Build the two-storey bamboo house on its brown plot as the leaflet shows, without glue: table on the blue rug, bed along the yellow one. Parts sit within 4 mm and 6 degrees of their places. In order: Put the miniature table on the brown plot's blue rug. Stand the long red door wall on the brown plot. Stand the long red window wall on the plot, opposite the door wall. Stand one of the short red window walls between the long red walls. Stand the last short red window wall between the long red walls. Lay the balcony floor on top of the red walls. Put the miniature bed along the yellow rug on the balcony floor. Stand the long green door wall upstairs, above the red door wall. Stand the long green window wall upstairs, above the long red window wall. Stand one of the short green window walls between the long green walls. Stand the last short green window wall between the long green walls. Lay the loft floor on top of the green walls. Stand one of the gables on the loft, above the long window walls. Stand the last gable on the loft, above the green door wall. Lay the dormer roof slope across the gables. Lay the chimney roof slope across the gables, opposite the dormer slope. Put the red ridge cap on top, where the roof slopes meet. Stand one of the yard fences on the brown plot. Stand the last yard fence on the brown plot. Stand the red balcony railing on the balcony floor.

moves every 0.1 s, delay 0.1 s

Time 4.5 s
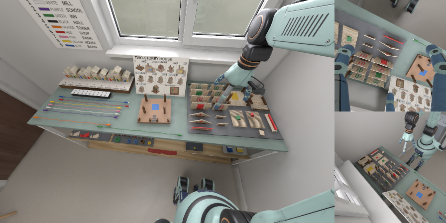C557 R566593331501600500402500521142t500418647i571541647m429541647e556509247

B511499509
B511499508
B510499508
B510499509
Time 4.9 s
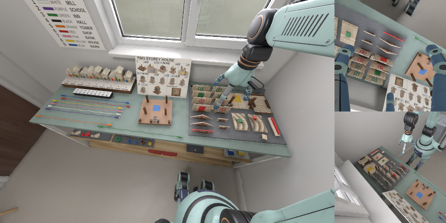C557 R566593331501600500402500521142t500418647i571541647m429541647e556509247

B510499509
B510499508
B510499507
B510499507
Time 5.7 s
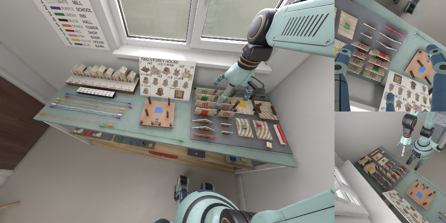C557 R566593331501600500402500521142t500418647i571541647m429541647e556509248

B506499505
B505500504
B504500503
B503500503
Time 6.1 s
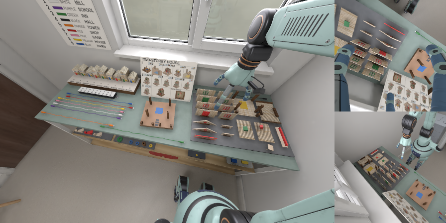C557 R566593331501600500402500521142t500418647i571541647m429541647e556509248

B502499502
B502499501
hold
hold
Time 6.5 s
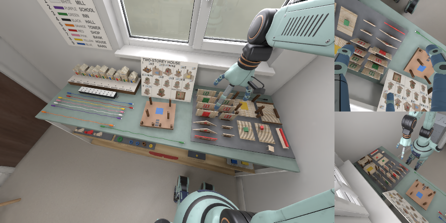C557 R566593331500600500402500521142t500418647i571541647m429541647e556509248

hold
hold
hold
hold
hold
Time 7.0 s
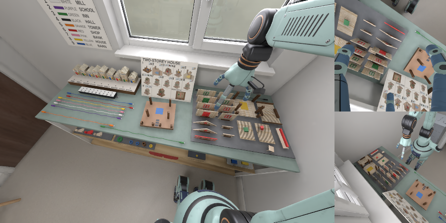C557 R566593331501600500402500521142t500418647i571541647m429541647e556509248

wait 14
B498499500
B494496500
B491494500
hold
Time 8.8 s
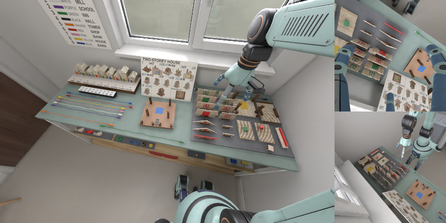C557 R566593331501600500402501521142t500418647i571541647m429541647e556509247

hold
hold
B500500500
hold
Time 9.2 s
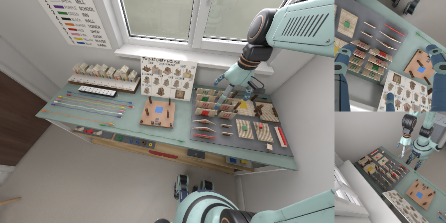C557 R566593331501600500402501521142t500418647i571541647m429541647e556509247

hold
hold
hold
hold
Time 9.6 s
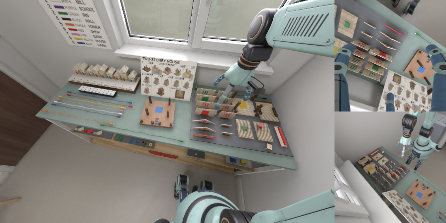C557 R566593331501600500402500521142t500418647i571541647m429541647e556509247

hold
hold
hold
R508501498
R517505494500501500500t500505500i495497500m505497500
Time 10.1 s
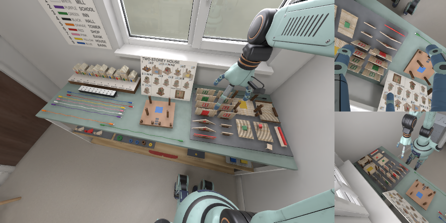C557 R566593331501600500402500520142t500418647i571541647m429541647e556509247

R530515490500504500500t500512500i490494500m510494500
R540525488500507500500t500511500i490494500m510494500
R546532486500509500500t500509499i491495499m509495499
R548535485500510499500t500506500i491495500m509495500
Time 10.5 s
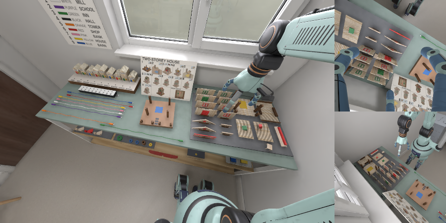C557 R580601327500600500404500528123t500430647i560535647m440535647e559509248

R549536484500510499500t500505500i490495500m510495500
R549537485500509499500t500506500i490494500m510494500
R548537485500508499500t500507500i490494500m510494500
R548537485500508499500t500508500i490494500m510494500
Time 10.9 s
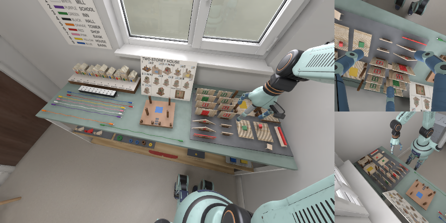C557 R602617320500600500409500541100t500438647i548528647m452528647e566512255

R548537485500509499500t500508500i490494498m510494498
R548537485500509499500t500508500i490494494m510494494
R548537485500508499500t500509500i490494490m510494490
R549537485500508499500t500509500i489494488m511494488
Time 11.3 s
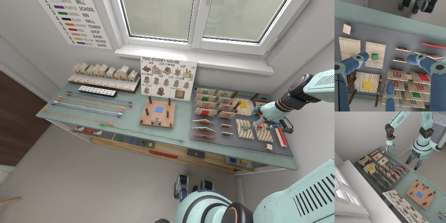C557 R622633313500600500414500552073t500448647i535520643m465520643e579519262

R548537485500508499500t500512494i496498494m504498494
R548538485500509499500t500512490i497498496m503498496
R548538485500509499500t500512487i498499498m502499498
R547538486500510499500t500509495i497498498m503498498
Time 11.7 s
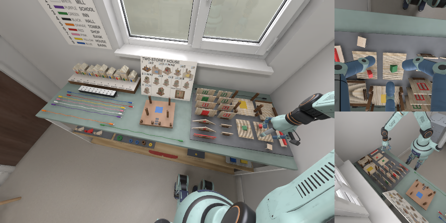C557 R643649306499600500422500562051t500464639i527516634m472516634e595530267

R543536487500509499500t500508500i489493494m512493494
R537532489500507499500t500498502i499500500m501500500
R527527492t500499496i503502501m497502501
R517521495t500499496
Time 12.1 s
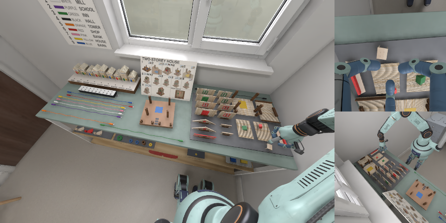C557 R660664301499600500429500571038t500469636i522513631m478513631e608542269

R508512498
hold
hold
hold
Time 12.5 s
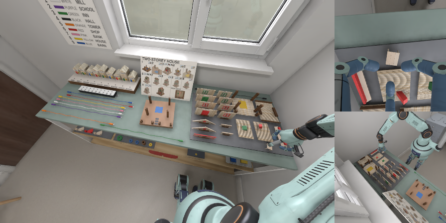C557 R664668300500600500429500571045t500470633i526515632m474515632e610544269

hold
hold
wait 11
R499505499500505500500
R497510498500510499500
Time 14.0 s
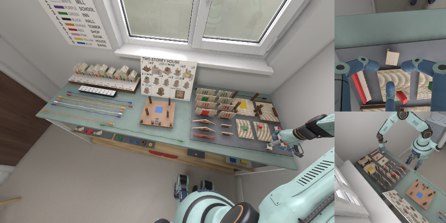C557 R664668300500600500430500571045t500470633i526515632m474515632e610545270

R497514498500511499500
R497516498500509500500
R498517499500505500500
R499515499
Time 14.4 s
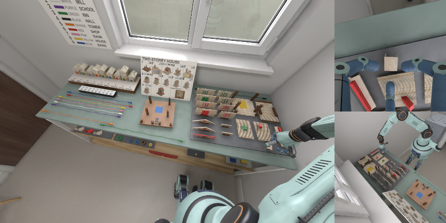C557 R662675299501600500441501581045t500470633i526515632m474515632e612548271

R500509500
hold
hold
Rt500504500i495497500m505497500
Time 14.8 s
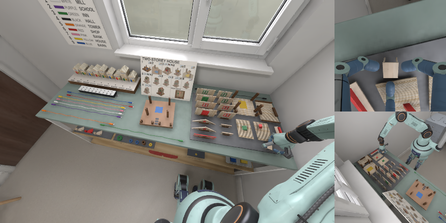C557 R662678299501600500441501581045t500470633i526515632m474515632e613549272

Rt500510500i490494500m510494500
Rt500513500i490494500m510494500
Rt500511500i490494500m510494500
Rt500496499i501500500m504498500
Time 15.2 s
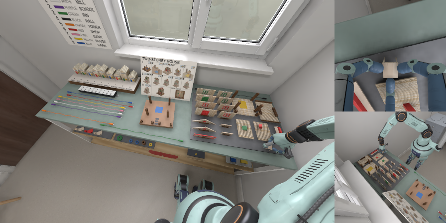C557 R663678299501600500441501581026t500479634i519512634m484509633e613549272

Rt500498498i498498498m501500499
Rt500500497i496496496m503499497
Rt500503499i494496497m504498498
hold
Ri496497498
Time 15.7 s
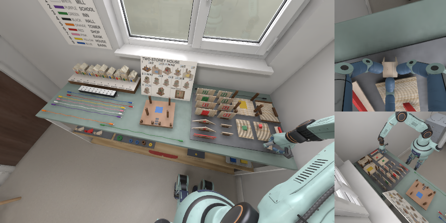C557 R662678299501600500441501581025t500477632i517511632m485508632e613549272

Rm504498498
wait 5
R500490500
R498478501
R489464505
R476458510
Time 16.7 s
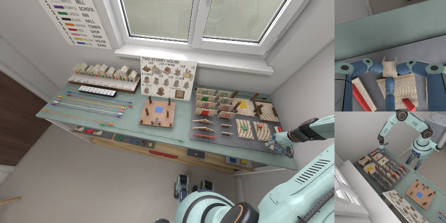C557 R661671299501600500441501581025t500477632i517511632m485508632e608543270

R462463516499499500500
R451474520499497501500
R444484523499496501500
R442491524500497501500
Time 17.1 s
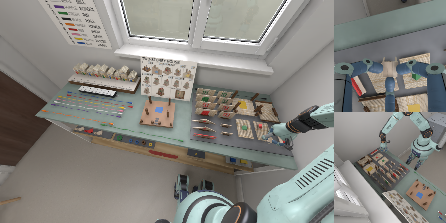C557 R644657307501600499439501579025t500477632i517511632m485508632e593531270

R442495524500498501500
R441497523500497501500t500503498i497497499
R441499523499497501500
R441498524500497501500
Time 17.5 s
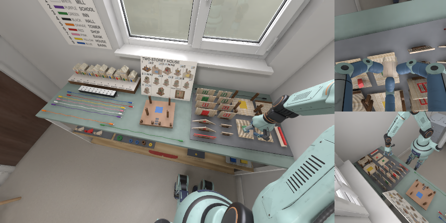C557 R618655317501600499436502577024t500477632i518511632m485508632e581527273

R441498524500497501500
R442498524500498501500
R442498524500497501500
R442498524500497501500
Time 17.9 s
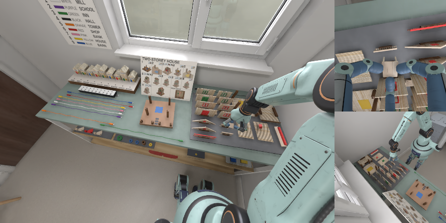C557 R592654328501600499433502574024t500477632i518511633m485508632e569526277

R441499524500497501500
R441499523500497501500
R441498524500497501500
R441498524500498501500
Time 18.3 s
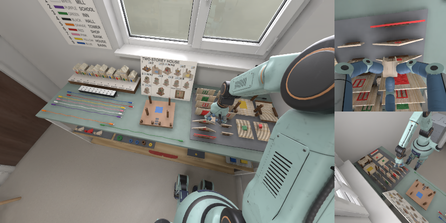C557 R567653338501600498430502571024t500477632i518511633m485508632e559528281

R441498524500498501500
R442498524500497501500
R442499524500497501500
R441499524500497501500
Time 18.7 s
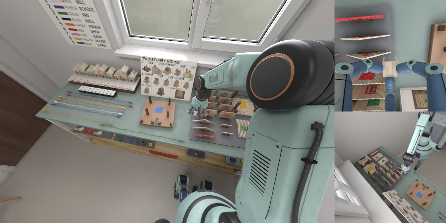C557 R541652349501600498427502568024t500477632i518511633m485508632e547533287

R441498524500497501500
R441498524500497501500
R441500524500497501500
R442504524500497501500
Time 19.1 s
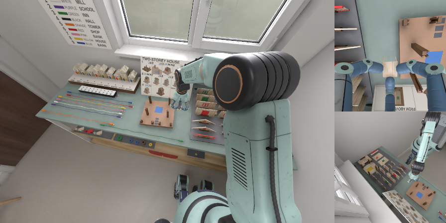C557 R515651359501600497424503565024t500477632i518511633m485508632e535542293

R445510522500497501500
R450516520500497501500
R460524516
R472531512
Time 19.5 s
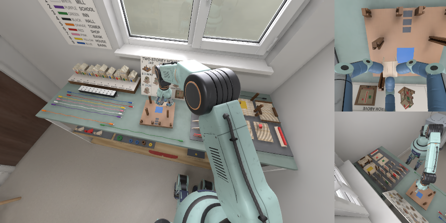C557 R492656369501600496421503562024t500477632i518511633m485508632e523559300

R484532507
R494526503
R499515500
R500505500501500500500
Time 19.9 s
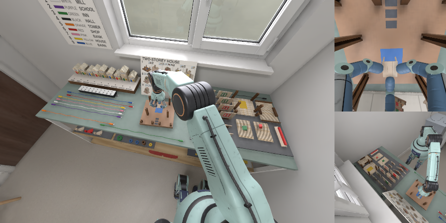C557 R486668371501600496421503562024t500477632i518511633m485508632e520568303

hold
hold
R500506501501500501500
R499512502502501502500
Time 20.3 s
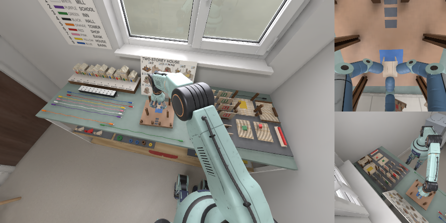C557 R486669371500600497421502562024t500477632i518511633m485508632e520568303

R499513502502501502500
R499510501
R500505501
hold
